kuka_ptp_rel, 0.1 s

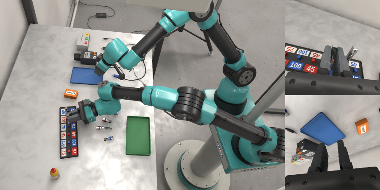R joints -5 38 97 -57 36 81, 743 -268 131, 37 -16 -91, 56 83 9, 23. L joints -23 70 59 59 -43 116, 885 -43 82, 96 15 -25, 15 -99 -1, 11. Camera 786 554 1092, -20 -56 -81, -98 15 13

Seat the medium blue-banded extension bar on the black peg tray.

R: PTP_REL {A1 -0.01, A2 -0.04, A3 0.06, A4 -0.04, A5 -0.01, A6 0.05}
L: PTP_REL {A1 0.05, A2 0.18, A3 -0.30, A4 0.04, A5 0.10, A6 -0.10}
L: GRIP(0.0)
